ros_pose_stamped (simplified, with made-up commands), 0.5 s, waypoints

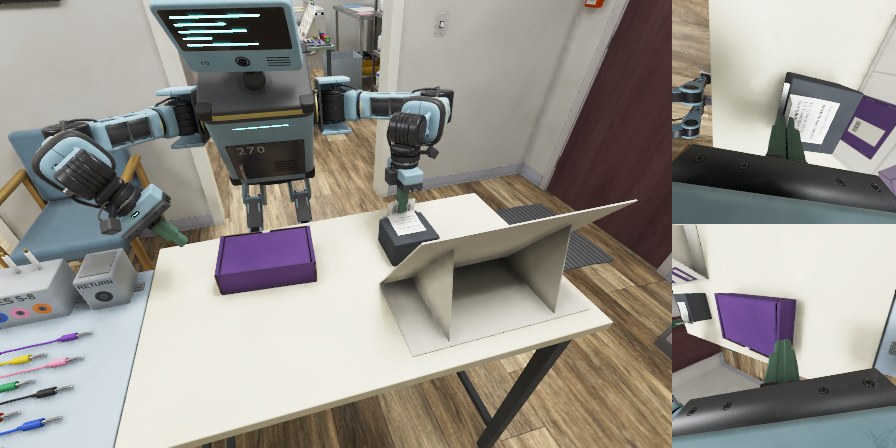R 605 -178 144, 0 54 -84, 28 -81 -52, 0. L 523 354 102, 8 1 -100, 99 10 8, 0. Base. Camera 1200 84 618, -77 11 -62, 16 99 -2
right_pose: {position: {x: 0.6054, y: -0.1776, z: 0.1439}, orientation: {x: -0.951, y: -0.134, z: -0.041, w: 0.277}}
right_gripper: {position: 0.0000}
left_pose: {position: {x: 0.5227, y: 0.3541, z: 0.1016}, orientation: {x: 0.672, y: 0.740, z: 0.031, w: 0.026}}
left_gripper: {position: 0.0000}
base: {forward: 0.0000, left: 0.0000, turn_left: 0.000}

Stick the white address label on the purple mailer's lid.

right_pose: {position: {x: 0.6054, y: -0.1777, z: 0.1438}, orientation: {x: -0.951, y: -0.134, z: -0.041, w: 0.277}}
left_pose: {position: {x: 0.5232, y: 0.3545, z: 0.1023}, orientation: {x: 0.672, y: 0.740, z: 0.001, w: -0.001}}
left_gripper: {position: 0.0003}
